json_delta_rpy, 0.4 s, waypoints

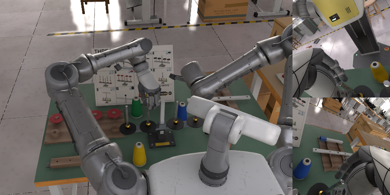R 554 -113 223, -1 -1 -100, 76 -65 0, 18, tips 16 34 134, 26 67 135, 7 68 135, -11 44 71. L 556 99 224, 0 1 -100, 85 52 1, 17, tips 16 -34 134, 26 -67 136, 7 -67 135, -11 -43 71. Base. Camera -358 210 1028, 76 -9 -64, -12 -99 -1

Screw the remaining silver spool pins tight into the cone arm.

{"right": {"position": {"x": -1.4, "y": -1.5, "z": 0.0}, "rotation": {"roll": 0.7, "pitch": -0.2, "yaw": 50.6}, "thumb": {"thumb_x": 0.4, "thumb_y": -0.5, "thumb_z": 0.1}, "index": {"index_x": 0.0, "index_y": 0.2, "index_z": 0.0}, "middle": {"middle_x": 0.0, "middle_y": -0.5, "middle_z": 0.6}, "ring": {"ring_x": 0.0, "ring_y": -0.3, "ring_z": -0.2}}, "left": {"position": {"x": -2.1, "y": 1.6, "z": 0.4}, "rotation": {"roll": -0.4, "pitch": -0.5, "yaw": 50.5}, "grip": 0.16, "thumb": {"thumb_x": -0.4, "thumb_y": -0.2, "thumb_z": -0.5}, "index": {"index_x": 0.1, "index_y": 0.5, "index_z": -0.5}, "middle": {"middle_x": 0.3, "middle_y": 0.5, "middle_z": -0.2}, "ring": {"ring_x": 0.0, "ring_y": 0.1, "ring_z": 0.8}}, "base": {"forward": 0.1, "left": 0.1, "turn_left": 0.0}}
